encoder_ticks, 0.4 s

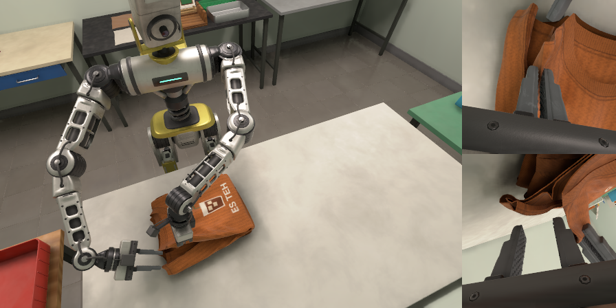R joints 63 34 -90 41 -24 64 -89, 563 -179 85, 13 86 -48, -91 30 28, 33. L joints 76 -5 -90 51 79 -67 -24, 534 -97 117, 12 -22 -97, -98 -17 -9, 5. Torso joints 483. Base. Camera 862 19 912, -61 14 -78, 27 96 -4
2761,2435,1027,2511,1770,2777,1034,33,2908,1992,1023,2628,2950,1285,1773,5,483,0,0,2048

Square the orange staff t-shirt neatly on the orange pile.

2748,2403,1048,2487,1755,2776,933,33,2908,1992,1023,2627,2950,1285,1773,2,483,0,0,2048
